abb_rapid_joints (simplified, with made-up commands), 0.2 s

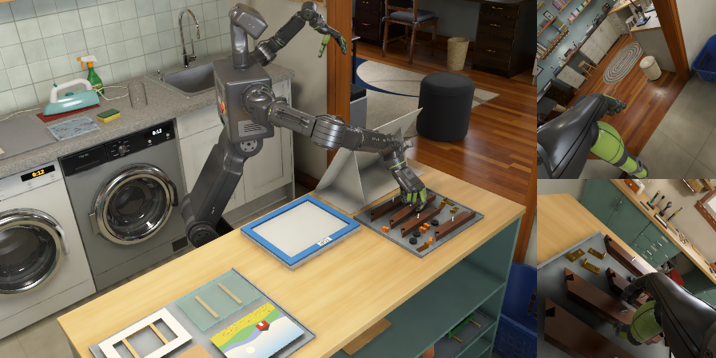R joints 98 69 -124 95 50 -69 106, 478 -500 44, 0 0 -100, 44 -90 0, 38, tips 15 20 124, 24 73 125, 7 73 125, -10 40 66, -21 39 60. L joints 74 56 -34 101 65 -102 29, 508 338 330, 0 0 -100, -100 0 0, 96, tips 15 12 123, 21 -106 124, 4 -106 125, -13 -107 122, -28 -104 102. Torso joints 465. Base. Camera -333 -1862 1061, 19 84 -50, 96 -26 -6
T_ROB_R: MoveAbsJ [97.9,68.7,-123.6,95.4,50.1,-68.9,106.3], v10, fine, tool0;
T_ROB_R: g_MoveTo 37.8;
T_ROB_R: Set_thumb [15.1,20.2,123.9];
T_ROB_R: Set_index [23.8,73.2,125.1];
T_ROB_R: Set_middle [6.5,72.8,124.8];
T_ROB_R: Set_ring [-9.9,40.3,66.3];
T_ROB_R: Set_little [-21.4,38.9,60.0];
T_ROB_L: MoveAbsJ [73.6,55.6,-33.6,101.2,64.6,-102.4,28.6], v10, fine, tool0;
T_ROB_L: g_MoveTo 96.0;
T_ROB_L: Set_thumb [15.0,12.0,123.1];
T_ROB_L: Set_index [21.1,-105.6,124.2];
T_ROB_L: Set_middle [3.9,-106.2,125.3];
T_ROB_L: Set_ring [-12.6,-106.9,121.5];
T_ROB_L: Set_little [-28.2,-104.4,102.2];
Set_torso [464.7];
Set_base [0.0,0.0,0.0];

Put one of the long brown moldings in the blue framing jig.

T_ROB_R: MoveAbsJ [96.5,68.1,-123.7,94.7,49.5,-67.8,107.3], v60, fine, tool0;
T_ROB_R: g_MoveTo 38.3;
T_ROB_R: Set_thumb [15.3,19.9,123.9];
T_ROB_R: Set_index [23.7,73.4,125.1];
T_ROB_R: Set_middle [6.5,73.0,124.9];
T_ROB_R: Set_ring [-9.7,40.4,65.8];
T_ROB_R: Set_little [-21.1,38.9,60.0];
Set_base [-0.1,-0.1,0.0];
